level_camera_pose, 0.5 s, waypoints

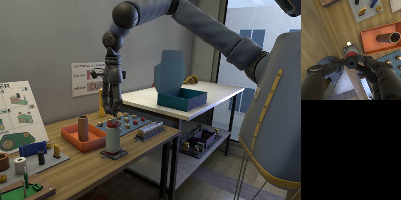R -136 245 782, 0 100 -1, -47 0 88, 25, tips 0 -25 175, 15 24 178, -15 23 177. Camera 438, 1 25 97, 100 -5 0
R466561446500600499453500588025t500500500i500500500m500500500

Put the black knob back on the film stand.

R466563447500600500453500588010t500529486i500475490m500476490
